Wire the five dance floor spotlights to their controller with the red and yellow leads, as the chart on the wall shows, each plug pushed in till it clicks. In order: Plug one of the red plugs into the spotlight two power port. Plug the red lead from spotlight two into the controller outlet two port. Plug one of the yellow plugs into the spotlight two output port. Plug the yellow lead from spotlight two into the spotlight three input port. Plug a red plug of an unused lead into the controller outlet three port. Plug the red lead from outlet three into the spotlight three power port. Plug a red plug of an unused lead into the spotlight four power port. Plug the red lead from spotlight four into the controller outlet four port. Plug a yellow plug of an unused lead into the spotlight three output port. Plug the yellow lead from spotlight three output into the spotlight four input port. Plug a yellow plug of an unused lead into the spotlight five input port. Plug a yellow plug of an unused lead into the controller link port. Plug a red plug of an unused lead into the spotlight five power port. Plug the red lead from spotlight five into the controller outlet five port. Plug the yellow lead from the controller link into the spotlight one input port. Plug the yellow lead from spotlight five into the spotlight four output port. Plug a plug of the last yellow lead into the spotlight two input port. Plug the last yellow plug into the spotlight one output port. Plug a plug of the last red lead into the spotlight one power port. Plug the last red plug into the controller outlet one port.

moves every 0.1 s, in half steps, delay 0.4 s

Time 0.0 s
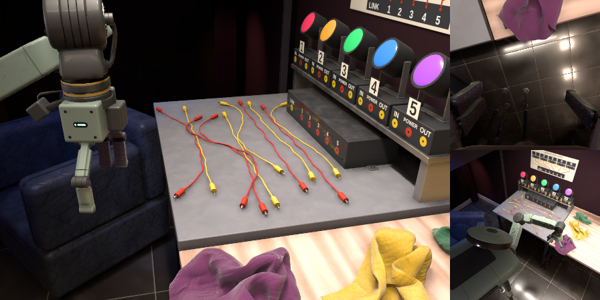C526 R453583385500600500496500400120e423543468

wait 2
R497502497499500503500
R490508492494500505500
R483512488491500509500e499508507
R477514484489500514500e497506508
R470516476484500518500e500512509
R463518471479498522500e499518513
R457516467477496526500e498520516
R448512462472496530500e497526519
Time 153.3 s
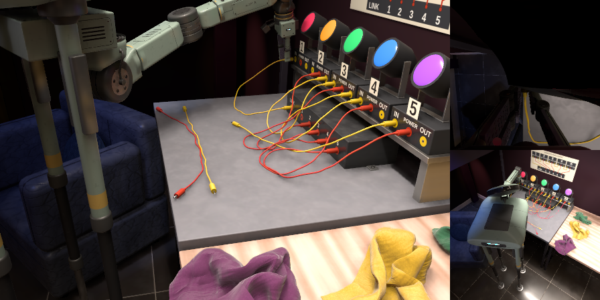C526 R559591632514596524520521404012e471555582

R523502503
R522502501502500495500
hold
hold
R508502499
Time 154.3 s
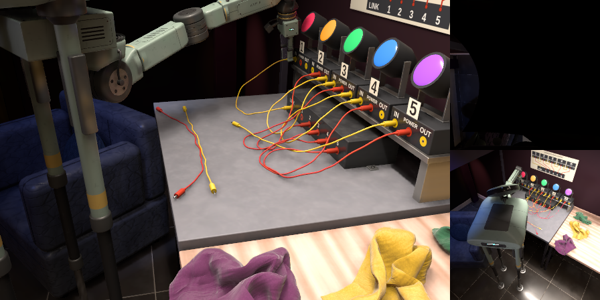C526 R562591632514596524520521404012e474555580

hold
R497498499
R487490495
R474480490
R456470480500496500500
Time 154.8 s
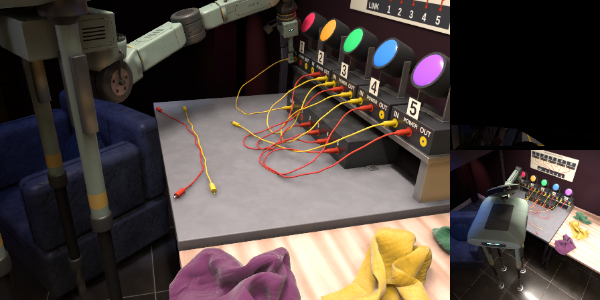C526 R562591632516596524520520404026e473555581

R444468468500488500500e431478531
R433476445496468500500e423474528
R426490419493448499500
R421502402491432500500
R421508397490426498500e441492516
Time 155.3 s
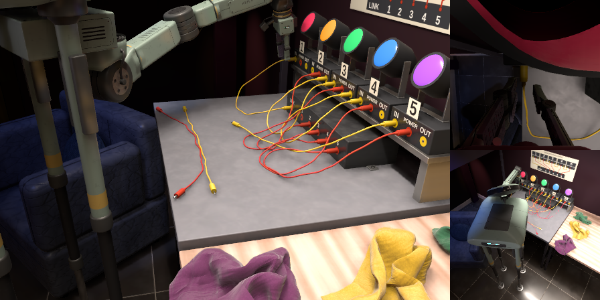C526 R557587630516596524521521404026e465554585

R425512396491424495500e450492511
R425518391491418495500e456494509
R431524391491416495500e464486503
R438534392493412494500e469468494
R447544392494408492500e480472494
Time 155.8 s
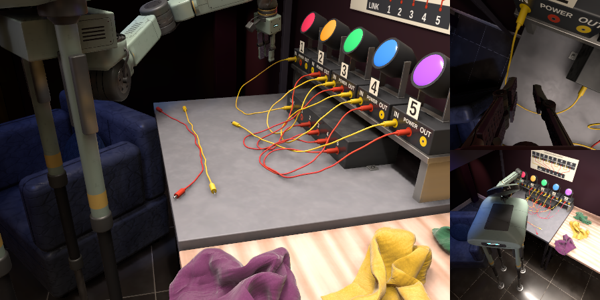C526 R538585610506597525562516423026e447550592

R457554390494404492500e494486496
R466562390496404491500e505496498
R470568395499408492500e517516503
R475572410499428494500e520520504
R483574429498450496500e520524506
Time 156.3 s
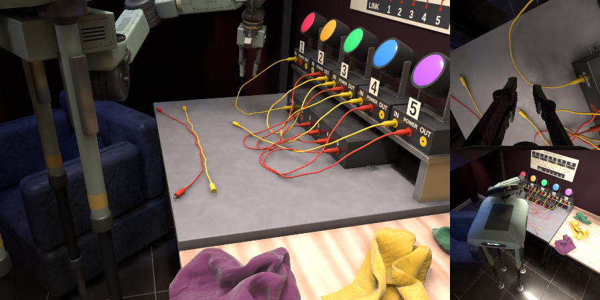C526 R520592582496598521599507487026e436545592

R490562454499472498500e517518503
R495544474
R497524488
hold
hold
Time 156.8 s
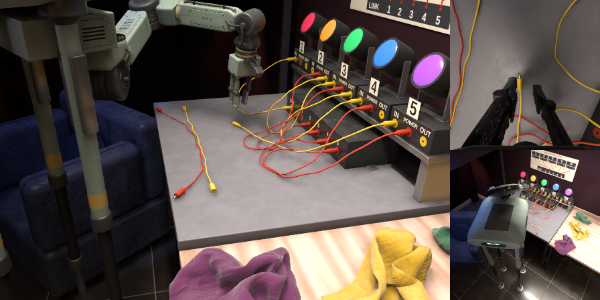C526 R512610558490598515584500554026e440547592

hold
R503510501
R504522500
R504530500
R503532501
R500530500
